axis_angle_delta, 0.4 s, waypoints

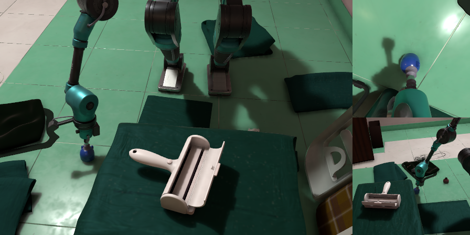R 449 -330 39, 17 -8 -98, -81 -58 -9, 0. Camera 1098 19 844, -71 -6 -70, -10 100 1

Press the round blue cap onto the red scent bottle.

position: -1.2 0.2 3.1; rotation: -0.12 0.90 -0.42 0.7
